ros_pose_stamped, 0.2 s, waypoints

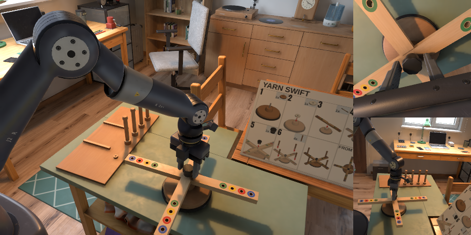R 500 -317 104, 0 -1 -100, -21 -98 1, 46. Base. Camera -12 -517 682, 74 35 -57, 45 -89 2
pose: {position: {x: 0.5000, y: -0.3169, z: 0.1037}, orientation: {x: 0.994, y: -0.105, z: 0.000, w: 0.003}}
gripper: {position: 0.0460}
base: {forward: 0.0000, left: 0.0000, turn_left: 0.000}

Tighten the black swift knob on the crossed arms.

pose: {position: {x: 0.5002, y: -0.3169, z: 0.1036}, orientation: {x: 0.993, y: 0.120, z: -0.002, w: 0.002}}
gripper: {position: 0.0466}
